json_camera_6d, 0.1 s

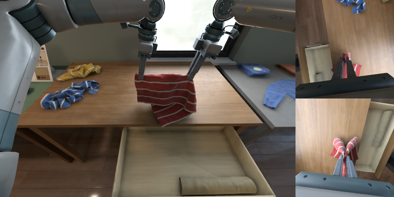R 202 -108 527, -18 69 70, -1 71 -70, 12. L -33 -110 529, -17 69 70, 1 -71 70, 12. Base. Head 0 45. Camera 1329, 0 -70 -71
{"right": {"position": [0.202, -0.108, 0.527], "rotation": [0.984, 0.132, 0.117, -0.012, 0.713, -0.701], "gripper": 0.012}, "left": {"position": [-0.033, -0.110, 0.529], "rotation": [-0.985, -0.129, -0.116, 0.010, -0.712, 0.702], "gripper": 0.012}, "base": [0.000, 0.000, 0.000], "head": [0.001, 0.787]}

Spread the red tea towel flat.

{"right": {"position": [0.204, -0.108, 0.528], "rotation": [0.984, 0.121, 0.130, 0.005, 0.712, -0.702], "gripper": 0.006}, "left": {"position": [-0.031, -0.107, 0.526], "rotation": [-0.985, -0.118, -0.129, -0.007, -0.711, 0.703], "gripper": 0.007}, "base": [0.000, 0.000, 0.000], "head": [0.001, 0.784]}
